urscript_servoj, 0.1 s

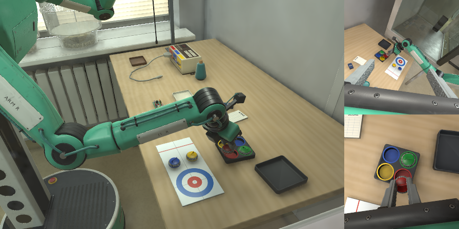R joints 29 16 -6 75 30 -78 151, 725 -300 72, 40 23 -89, 52 -85 1, 21. L joints 54 39 -30 126 -99 70 19, 527 75 504, 35 -82 -46, -83 -50 26, 110. Torso joints 724. Camera 476 -895 623, 10 82 -57, 99 -16 -5
servoj([0.5042, 0.2718, -0.1115, 1.3131, 0.5209, -1.3690, 2.6276]) # right
rq_move(207) # right
servoj([0.9359, 0.6755, -0.5240, 2.1954, -1.7220, 1.2304, 0.3323]) # left
rq_move(0) # left
set_torso([0.724])

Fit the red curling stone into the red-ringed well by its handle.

servoj([0.5315, 0.2552, -0.1204, 1.2553, 0.5103, -1.3406, 2.6177]) # right
rq_move(254) # right
